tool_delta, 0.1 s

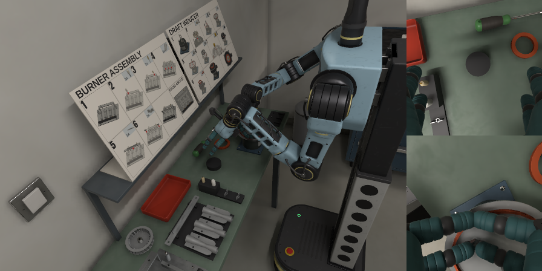R 108 788 949, -6 100 -4, -54 0 84, 0, tips 19 -5 108, 19 5 108, -19 9 109, -19 -8 109. L -30 691 834, -38 87 33, 65 0 76, 112, tips 19 66 131, 19 -66 131, -19 -66 131, -19 66 132. Base. Camera 876, -8 62 78, 99 13 0

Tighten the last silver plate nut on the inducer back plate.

R499498501500501493501t500498500i500501499m500497497r500501498 L500500500500500500500t500500500i500500500m500500500r500500500 B500500500
